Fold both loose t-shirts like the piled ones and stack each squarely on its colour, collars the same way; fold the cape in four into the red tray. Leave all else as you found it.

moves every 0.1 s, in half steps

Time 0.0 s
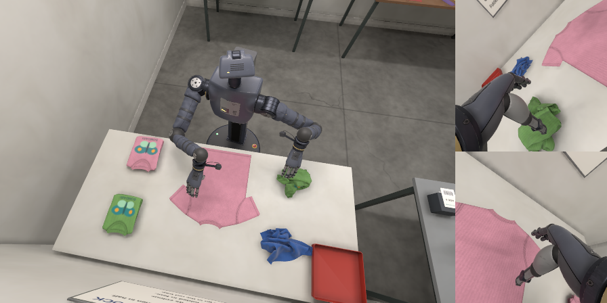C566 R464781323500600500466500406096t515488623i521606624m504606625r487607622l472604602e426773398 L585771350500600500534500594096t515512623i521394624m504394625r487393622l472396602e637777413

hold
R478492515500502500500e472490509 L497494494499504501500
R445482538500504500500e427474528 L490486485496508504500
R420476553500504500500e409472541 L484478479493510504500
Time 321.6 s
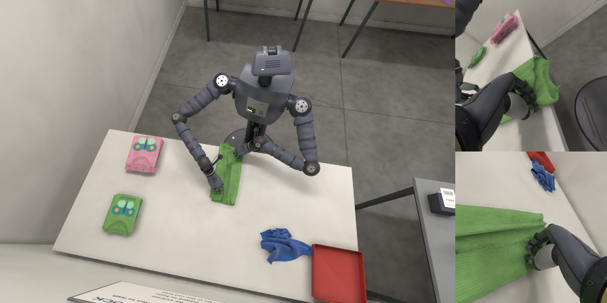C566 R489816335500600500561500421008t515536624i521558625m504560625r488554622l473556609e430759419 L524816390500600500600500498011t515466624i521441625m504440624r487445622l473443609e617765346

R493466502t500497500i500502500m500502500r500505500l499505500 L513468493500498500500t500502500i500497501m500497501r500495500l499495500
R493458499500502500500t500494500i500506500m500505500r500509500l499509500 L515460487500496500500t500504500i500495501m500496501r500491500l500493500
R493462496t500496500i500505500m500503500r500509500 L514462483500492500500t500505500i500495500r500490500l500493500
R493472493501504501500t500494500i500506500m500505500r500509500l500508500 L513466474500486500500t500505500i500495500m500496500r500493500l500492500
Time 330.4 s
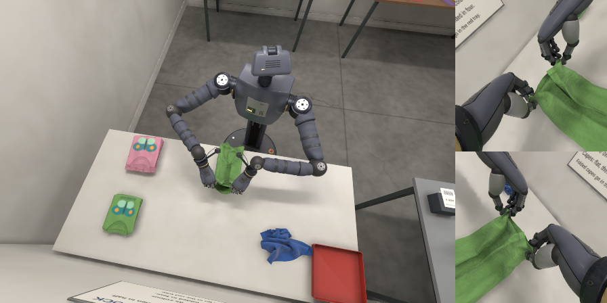C566 R483789333512599493536489408000t516543622i521557625m504557624r488552622l473554610e424749425 L515789326486599497564512576002t516458622i521441625m504441624r487445622l473442610e618749340

R505474535491500497500 L507474537496500504500e508492500
R507478537491500497500 L507476537493502504500e508492500
R507480539493500496500 L508480538492502506500e506500503
R505482541491500495500 L507482539493500507500e506504503
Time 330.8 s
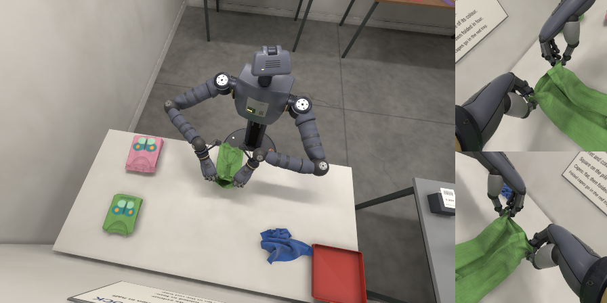C566 R485784341514598487536482408000t516543622i521557625m504556624r488552622l473554610e420748433 L516784334482598492564518575002t516458622i521441625m504441624r487445622l473442610e620748341

R505484541490500496500 L507484542493500507500e504502501
R507484542490500496500 L508486544492500506500
R507486545493500496500 L507488545492500506500
R507490548493500496500 L508490546493500507500
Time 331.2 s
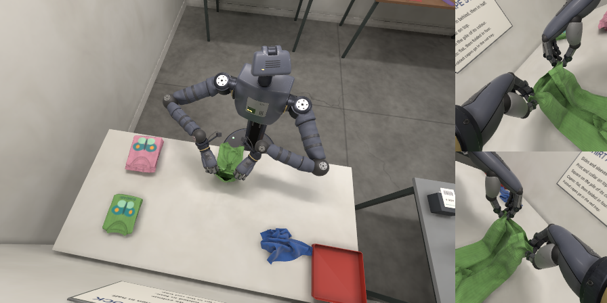C566 R486780350517596480535475410000t516543622i521557625m504556624r488552622l473554610e417748442 L517780343477596486563526574002t516458622i521441625m504441624r487445622l473442610e621749341

R507492548490500496500 L508492546493500507500
R507494537491500497500 L507494537493500504500
R503498517 L503498520
hold
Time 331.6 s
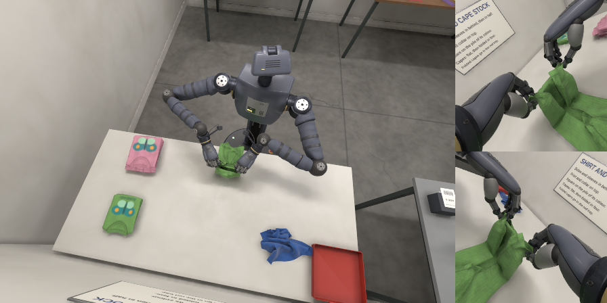C566 R487779357519595474535469411000t516543622i521557625m504556624r488552622l473554610e416747450 L519779351473595482562531572002t516458622i521441625m504441624r487445622l473442610e619751341

hold
hold
L500498500
hold
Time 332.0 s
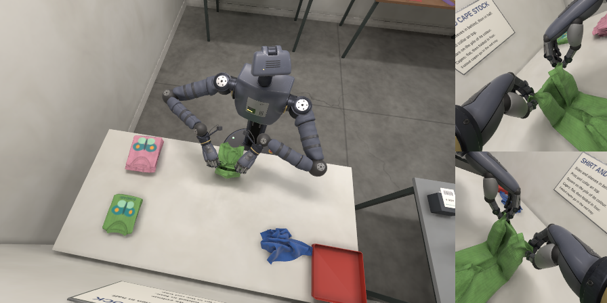C566 R487779357519595475535469411000t516543622i521557625m504556624r488552622l473554610e416747450 L519779350474595482562531572002t516458622i521441625m504441624r487445622l473442610e619751341

hold
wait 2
L500500500 B500500500
hold
R497500497 L500500497 B499500500
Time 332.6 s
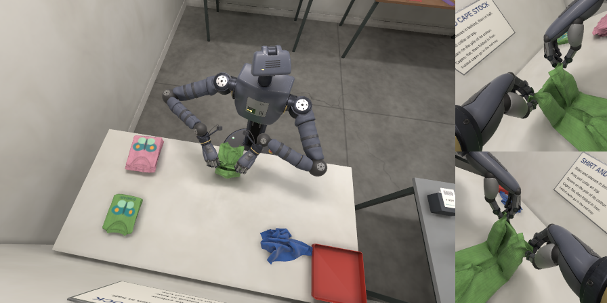C566 R487779357519595475535469411000t516543622i521557625m504556624r488552622l473554610e416747450 L519779350474595482562531572002t516458622i521441625m504441624r487445622l473442610e619751341

R497500494 L498500496 B497500500
R498498493 L498500493 B496500499
R498498496 L497500494 B496500498
R496500493 L494500492 B495500498
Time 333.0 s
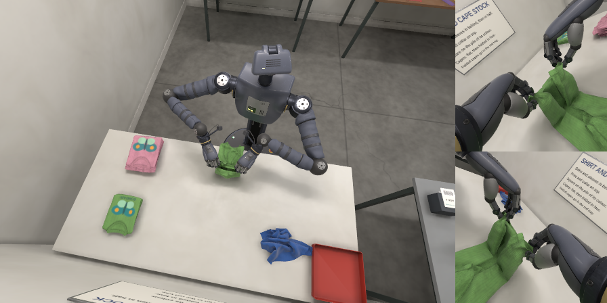C566 R487779357519595475535469411000t516543622i521557625m504556624r488552622l473554610e416747450 L519779350474595482562531572002t516458622i521441625m504441624r487445622l473442610e620751343

R494500489 L494500489 B494500499
R495500487 L495498487 B493500498
R495500487 L495498487 B493500498
R495500485 L495500485e499490499 B492500498
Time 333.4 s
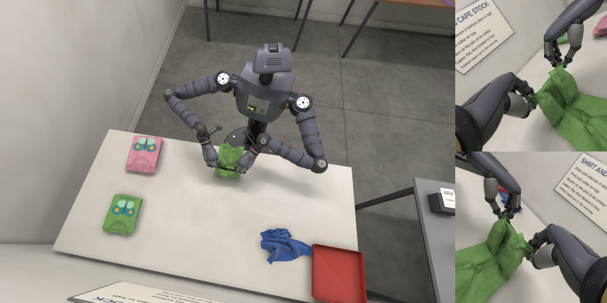C566 R487779357519595475535469411000t516543622i521557625m504556624r488552622l473554610e418747452 L518779350474595482562531572002t516458622i521441625m504441624r487445622l473442610e621751345

R494500483 L494500483 B491500499
R494500480 L495500482 B490500498
R494498480 L494498480 B489500498
R494498480 L492498479 B488500498
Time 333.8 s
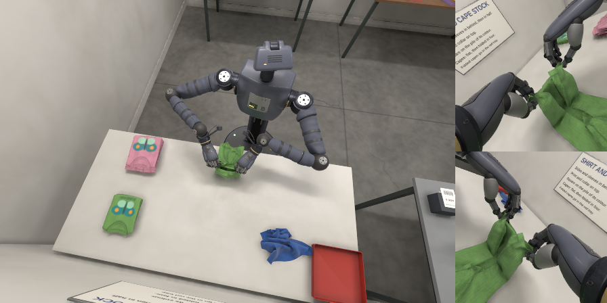C566 R487779357519595475535470411000t516543622i521557625m504556624r488552622l473554610e420748453 L518779350474595482562531572002t516458622i521441625m504441624r487445622l473442610e623750349

R491500478 L492500479 B488500498
R492500476 L492500476 B488500498
R491500475 L492500473 B487500498
R492500473 L492500473 B486500498
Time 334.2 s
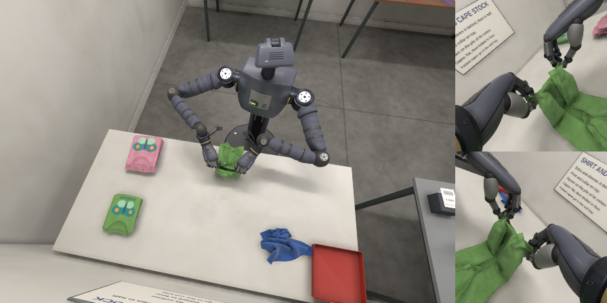C566 R487779356519595475534470411000t516543622i521557625m504556624r488552622l473554610e423748455 L519779350474595482562531572002t516458622i521441625m504441624r487445622l473442610e625749354

R491498475e502494483 L492498476 B485500497
R489498473 L491498475 B485500497
R489498471 L489500473 B485500497
R489502471500498500500 L489500471500498500500 B485500497
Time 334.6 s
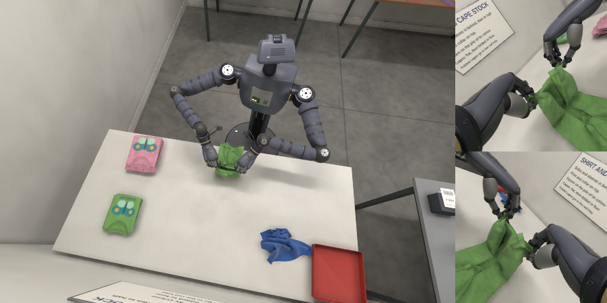C566 R487779357519595475534470411000t516543622i521557625m504556624r488552622l473554610e426748457 L519779350474595482562531572002t516458622i521441625m504441624r487445622l473442610e626749359

R491500469 L489500468e493488496 B484500497
R491498469 L491500469e494492497 B483500497
R491498469 L491498469e496498499 B483500497
R489500471 L491500469e493500499 B483500496
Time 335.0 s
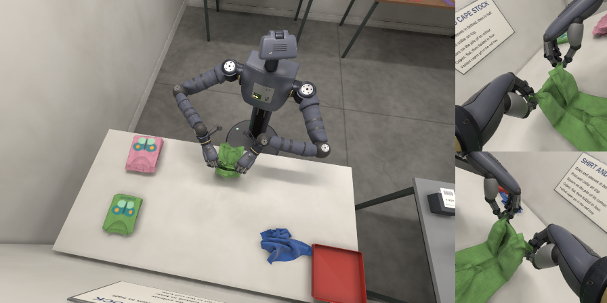C566 R487779357519595475535470411000t516543622i521557625m504556624r488552622l473554610e430748459 L519779350474595482562531572002t516458622i521441625m504441624r487445622l473442610e627748365

R488500469 L489500468e491494497 B483500496
R488500466 L489500468 B483500497
R489498465 L489498468 B483500497
R491498466 L492500468 B482501497
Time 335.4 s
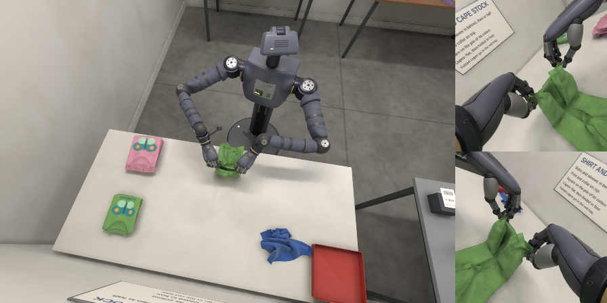C566 R487779357519595475535470411000t516543622i521557625m504556624r488552622l473554610e435748461 L518779350474595482562530572002t516458622i521441625m504441624r487445622l473442610e628747371

R489500468 L492500468 B482501497
R489500468 L489498468499498501500 B482501498
R491500466499498499500 L489498468 B483501499
R492500465 L492500468 B483501499
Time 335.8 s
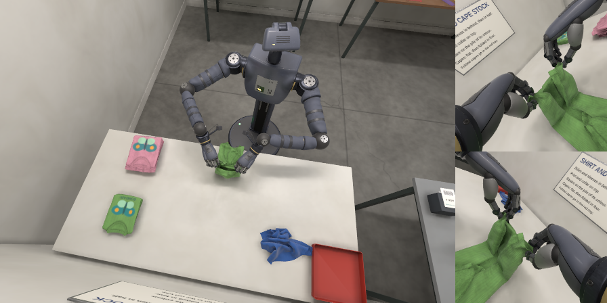C566 R487779357520595475535469411000t516543622i521557625m504556624r488552622l473554610e440748464 L518779351473595482562531572002t516458622i521441625m504441624r487445622l473442610e628747377

R492500465 L493500466 B483501499
R492498468 L493500466500498500500 B483500500
R491498469 L491498469e487490496 B483500500
R491498469 L491498469 B484500500
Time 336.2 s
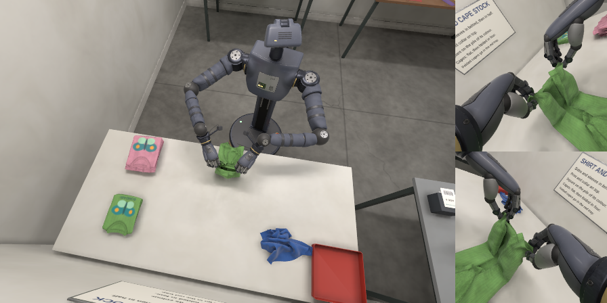C566 R488779357520595475534469411000t516543622i521557625m504556624r488552622l473554610e446749466 L519779350474595482562531572002t516458622i521441625m504441624r487445622l473442610e628745384

R488500469 L489500471 B484500499
R489500471 L489500471 B484500499
R491500472e513490474 L491500472 B484500499
R492498473499498501500 L491498475 B485500499
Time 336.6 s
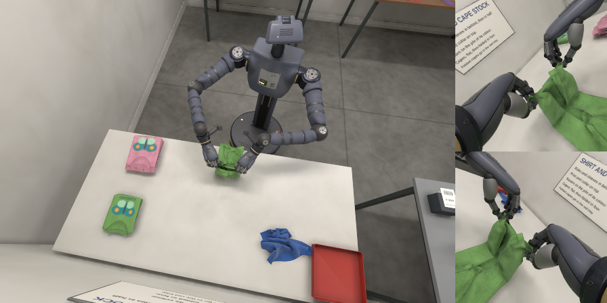C566 R488779357520595474534469411000t516543622i521557625m504556624r488552622l473554610e452748467 L519779351474595482562531572002t516458622i521441625m504441624r487445622l473442610e627745389

R492500473 L492498473 B486500499
R489500473 L492500473 B487500499
R491500475 L492500476500498500500 B487500499
R494500475 L494500478 B487500500
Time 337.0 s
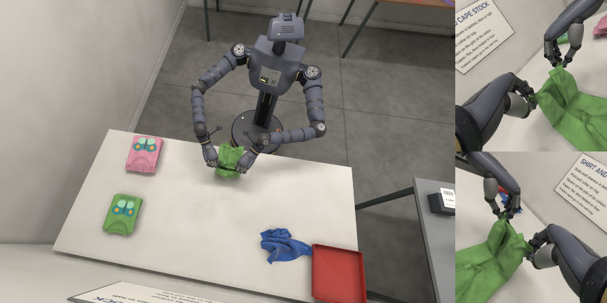C566 R487779357519595474535469412000t516543622i521557625m504556624r488552622l473554610e458748468 L519779351474595482562531573002t516458622i521441625m504441624r487445622l473442610e626744394

R496498477500500500500 L495500479 B488500500
R494498480 L495500479 B489500500
R492500479 L494500480 B490500499
R494502480 L494500480 B490500499
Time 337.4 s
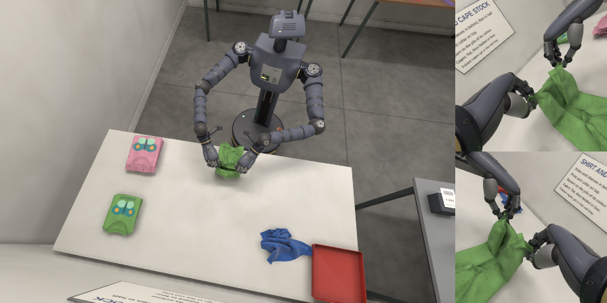C566 R488779357520595474535469412000t516543622i521557625m504556624r488552622l473554610e463747468 L519779351474595482562531572002t516458622i521441625m504441624r487445622l473442610e625744399

R494500483 L494498483 B491500500
R494498486 L495498485 B492500500
R494498486 L495498487 B492500500
R497500486 L495500487 B493500500
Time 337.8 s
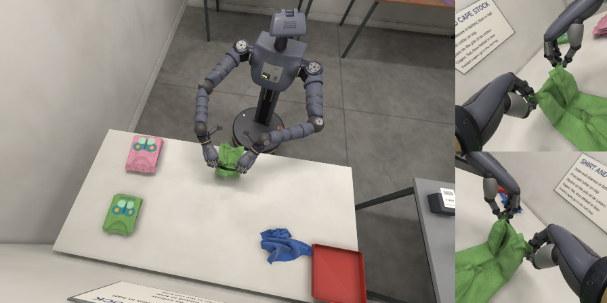C566 R488779357519595474535469412000t516543622i521557625m504556624r488552622l473554610e468747468 L519779351474595482562531572002t516458622i521441625m504441624r487445622l473442610e624744402

R497500489 L497500489e493492499 B494500500
R497500492 L498500490 B495500500
R498500493 L498500493 B496500500
R497500494 L498500496 B497500500
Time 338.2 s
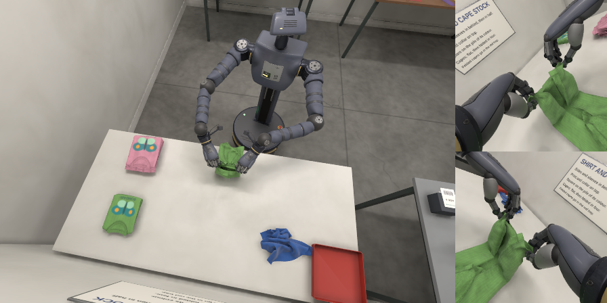C566 R488779357519595474535469412000t516543622i521557625m504556624r488552622l473554610e471746468 L519779351474595482562531572002t516458622i521441625m504441624r487445622l473442610e624742404

R498500496500498500500 L498500496
R500500497 B499500500
hold
L500500500
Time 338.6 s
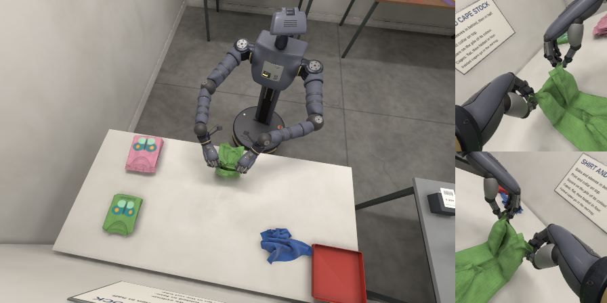C566 R488779357520595474535469412000t516543622i521557625m504556624r488552622l473554610e472746468 L519779351474595482562531572002t516458622i521441625m504441624r487445622l473442610e623742404

hold
hold
R501500517496500499500 L505502518497500503500
R502502535491500497500 L508502535493500507500
R503504547489500495500 L510504542490500507500
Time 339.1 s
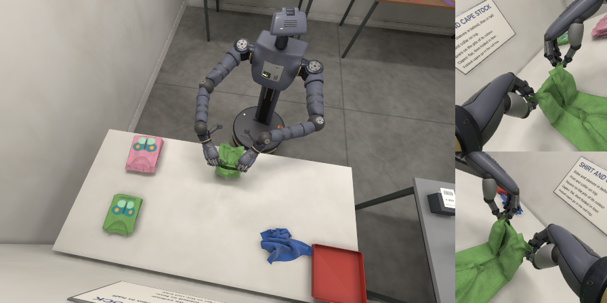C566 R488779360520594472535466413000t516543622i521557625m504556624r488552622l473554610e468748473 L520780354471594480561534572002t516458622i521441625m504441624r487445622l473442610e626744405

R504504545489500495500 L508504544490500507500
R504508542489500495500 L510506542492500509500
R505510541490500496500 L510510539492500509500
R505512541490500496500 L510512539492500506500
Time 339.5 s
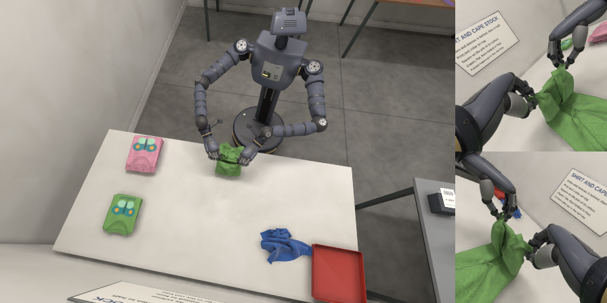C566 R489781369523590464534458416000t516543622i521557625m504556624r488552622l473554610e460754484 L522781363466590473558543569001t516458622i521441625m504441624r487445622l473442610e633750406

R505510541489500495500 L507510542492500506500
R504514542489500495500 L508512541490500507500e523526511
R504518542489500495500 L508518541490500510500
R505522541489500495500e484520549 L508524541490500510500
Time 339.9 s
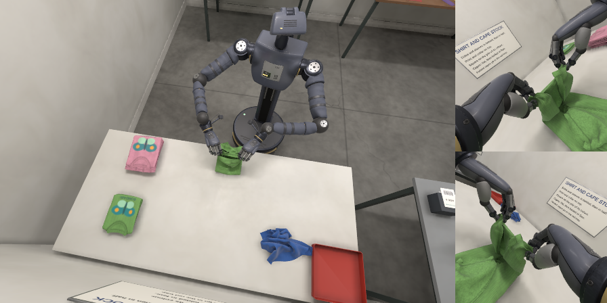C566 R490784378526586456532449420000t516543622i521557625m504556624r488552622l473554610e456760496 L523783371461586467556551566001t516458622i521441625m504441624r487445622l473442610e637757409

R507526539487500493500 L508528538489500509500
R505528538487500493500 L507530539489502509500
R505532538489500495500 L507532539489502509500
R507532537489500495500 L507530537489500509500
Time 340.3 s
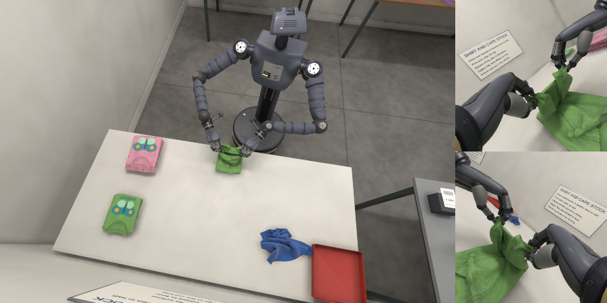C566 R492789386530580448529441425000t516543622i521557625m504556624r488552622l473554610e454766506 L525789380455580461552560561001t516458622i521441625m504441624r487445622l473442610e641767414

R505532535487500496500 L507530537490500510500
R507532534487498496500 L505532535492500509500e509536525
R505532532489498495500 L505532532490500507500
R505532530489500495500 L505532530490500507500
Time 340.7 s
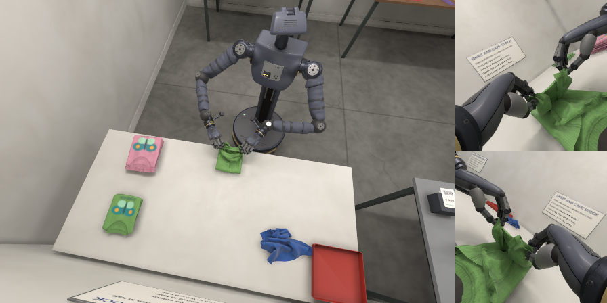C566 R493796393533574441528433431000t516543622i521557625m504556624r488552622l473554610e458776515 L526796387450574455548567556001t516458622i521441625m504441624r487445622l473442610e643775419

R505532527489500495500 L505532527490500507500
R504532525489500495500 L506532525490500507500
R502532524490500496500 L505532524492500509500
R502520516493500499500 L502520516495500506500
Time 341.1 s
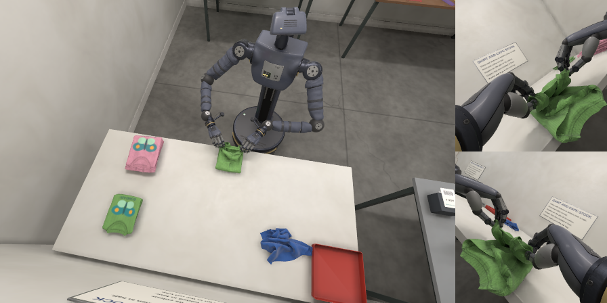C566 R494803398535568435525427437000t516543622i521557625m504556624r488552622l473554610e466787523 L527802392446567450544574552001t516458622i521441625m504441624r487445622l473442610e645783426

hold
L500500500
R500500500501500499500
R500500500
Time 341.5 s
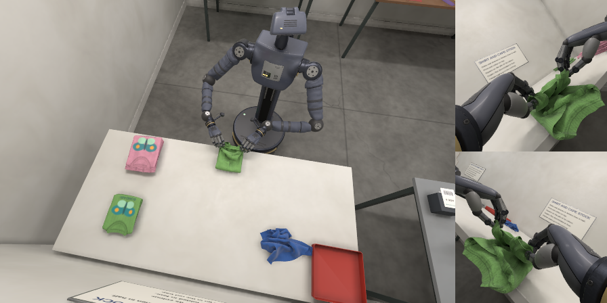C566 R494803399535567434525426438000t516543622i521557625m504556624r488552622l473554610e467788523 L527803393445567449543574551001t516458622i521441625m504441624r487445622l473443610e645784427

hold
hold
hold
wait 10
R502508507497500500500 L502508504499500501500
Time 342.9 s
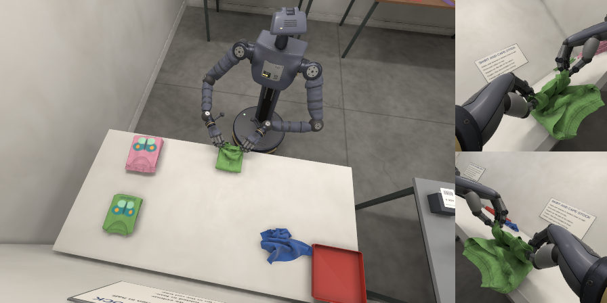C566 R494803399535567434525426438000t516543622i521557625m504556624r488552622l473554610e467788523 L527803393445566449543575551001t516458622i521441625m504441624r487445622l473442610e645784427

R502518513494500497500 L503518511496500504500
R503522514493500496500 L503522514495500506500e502514513
R502520513493500499500 L503520514494500503500e500512511
R502518510494500500500 L502518510496500502500e500512511
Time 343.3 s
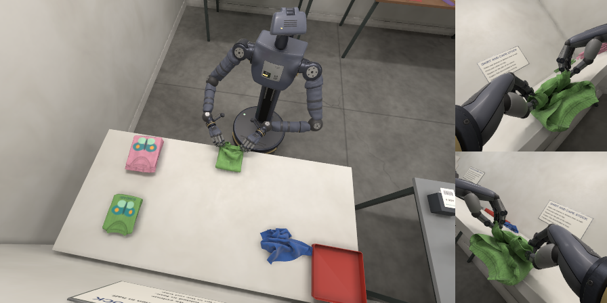C566 R494808402536563431523422442000t516543622i521557625m504556624r488552622l473554610e473794526 L527808395443563447541577548001t516458622i521441625m504441624r487445622l473442610e645787430

R500518508 L502518510497500503500e500512514
R502518510499500499500 L502518510e500510511
R500516508499500499500 L502516507499500501500
R502510504 L502510504
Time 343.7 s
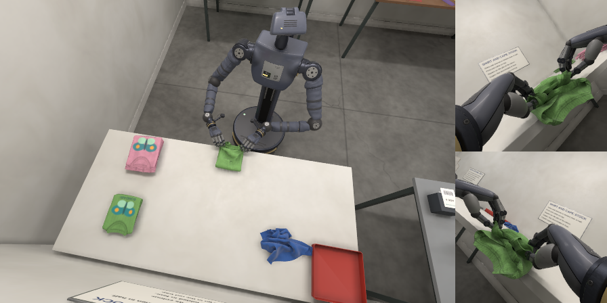C566 R495811404537562430523421443000t516543622i521557625m504556624r488552622l473554610e477797528 L528811397442561446540579547001t516458622i521441625m504441624r487445622l473443610e645789432

hold
L500500500
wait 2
R500500503i499493498m500498500 L503500506
R499502504t500506498 L503502511
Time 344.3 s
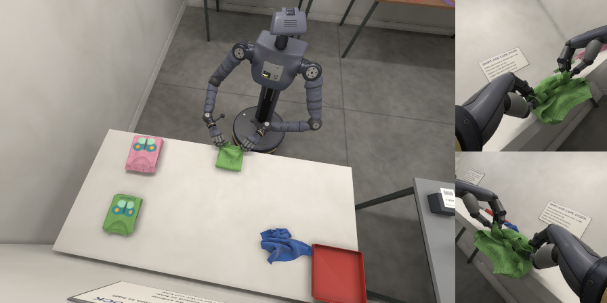C566 R495812404537562430523421443000t516543622i521557625m504557625r488552622l473554610e477797528 L528812398442561446540579547001t516458622i521441625m504441624r487445622l473443610e646790433

R497502509t500502499i500496498m501500500r500503500l499503500 L506502514t500498499i500504499m501501500r500498500l500499500
R498504511t500495501i500501499m500503500r500507500l500505500 L506502514t500507501i500498500m500497500r500494500l500494500
R499504516t499484502i500510500m500511500r500511500l500511500 L508506515t499516503i500491501m500491501r500491500l499488500
R499504518t499489503i500506501m500505501r500508500l500506499 L508506515t499512503i500494501m500495501r500492500l500493500
